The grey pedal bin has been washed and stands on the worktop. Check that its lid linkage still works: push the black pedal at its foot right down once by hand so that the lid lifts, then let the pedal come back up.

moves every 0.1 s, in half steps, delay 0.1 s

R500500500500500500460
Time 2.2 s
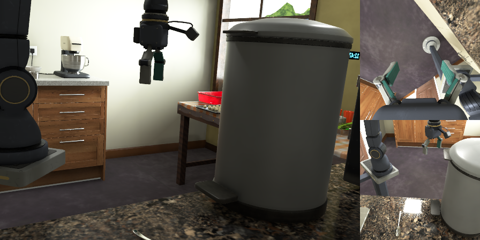C512 R483523463500600500478500402096e422446424

R507504488500494497460
R514510468502486491460
R526520445502478487500
R537528423503472482500
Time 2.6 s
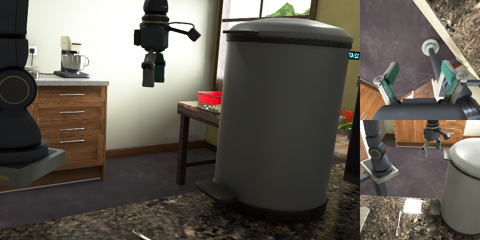C512 R486526456506600501488502401095e420445422

R544532411503468482460
R547536410501468481460
R547540413501470481460
R549542414501470481460
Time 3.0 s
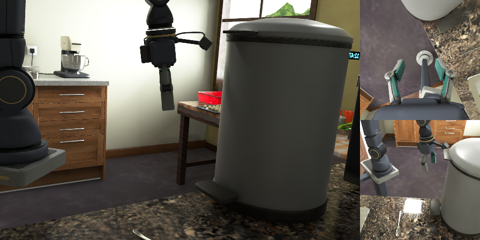C512 R496534436518598507513505401063e420445421

R549546420504470481460
R552552424504468481460
R553558432501468481460
R553564445501470481465
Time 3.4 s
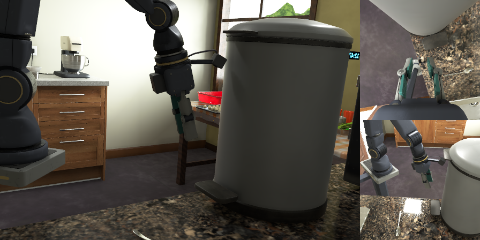C512 R507545420529594516537504407027e432447422

R547564463501474481500
R536554485501478486500
R523536499500484490500
R512518504
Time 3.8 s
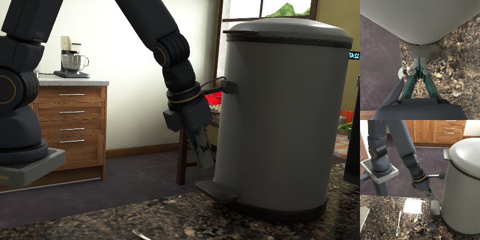C512 R515557415535591522552500415000e447451419

R503508502
hold
hold
R503502500
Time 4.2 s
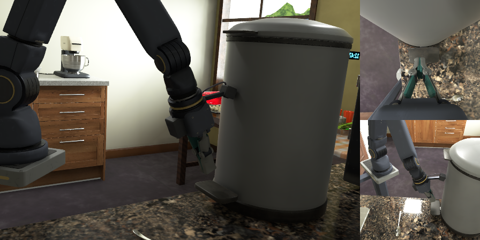C512 R516558415536591522553500415000e448451419

R510512500
R517522500
R520526500
R517524500
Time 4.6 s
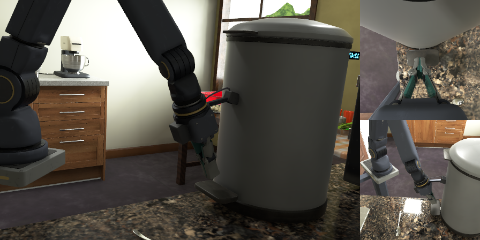C512 R519562415536591522553500415000e453454418

R513524500
R510522500
R507522500
R503520500
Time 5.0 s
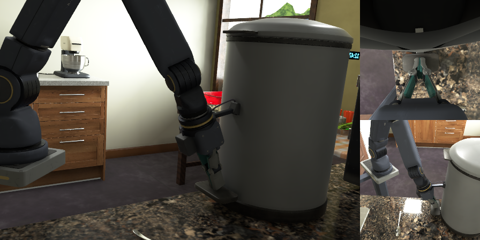C512 R521566415536591522553500415000e457456417

R503526500
R503530500500500500500
R503532500
R503534500
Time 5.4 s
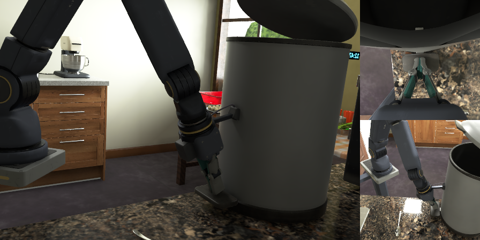C512 R521569415536590523553500415000e459457415

R503532500
R503530500e522514494
R503524500
R501520498
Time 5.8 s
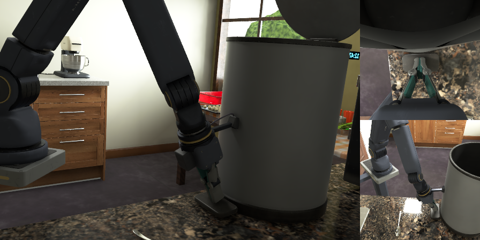C512 R521573416536590523553500415000e462459414

hold
hold
R501510498
R501500498
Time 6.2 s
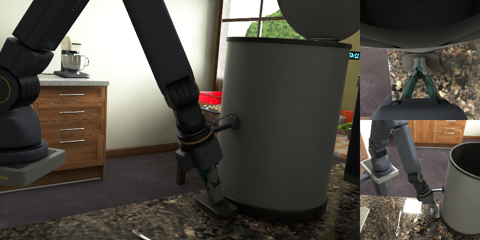C512 R521573416536590523553500415000e462459414

R501492498
R500482500
R500478500
R500480500
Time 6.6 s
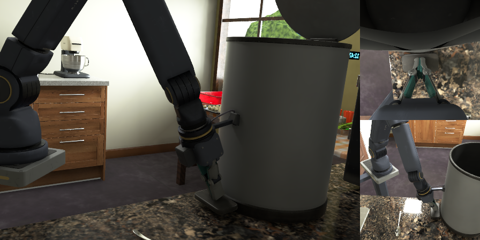C512 R521570415536591522553500415000e460457415

R502480501
R500480500500500500540
R500478500500500500540
R497472498500500500540
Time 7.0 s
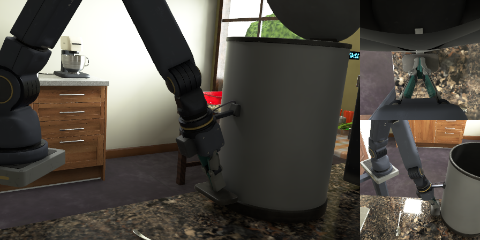C512 R521565415536591522553500415000e456455417

R488460493500500500540
R480446487500500500540
R470438480500500500540
R462438477500500500540
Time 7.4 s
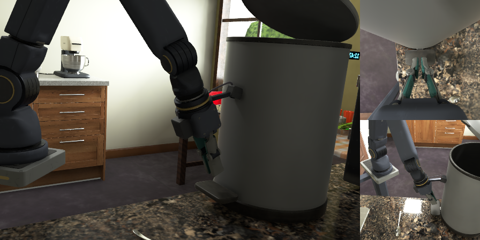C512 R517554413536591522553500415014e446451418

R456442475500500500540
R455448474500500500540
R467462478500500500540
R476476485500500503540
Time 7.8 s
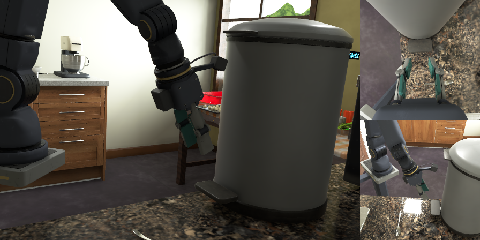C512 R508543407537590522552500415050e432447418

R488490493500498503540
R497496498500500500537
hold
hold
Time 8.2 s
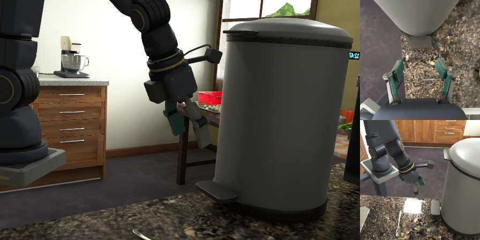C512 R506541406536591522553500415085e430446418

hold
hold
hold
hold
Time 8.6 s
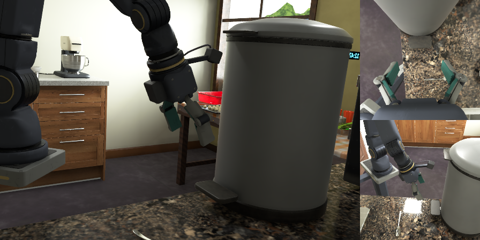C512 R506541406536591522553500415096e430446418

hold
hold
hold
hold
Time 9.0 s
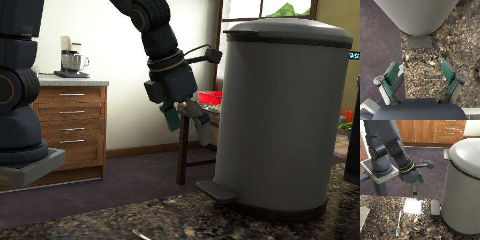C512 R506541406536591522553500415096e430446418

hold
hold
hold
hold
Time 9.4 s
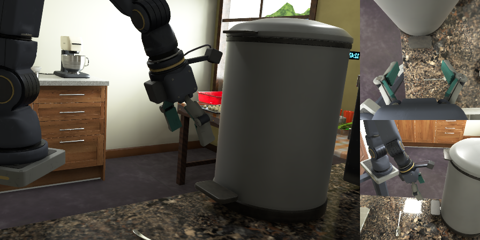C512 R506541406536591522553500415096e430446418

done
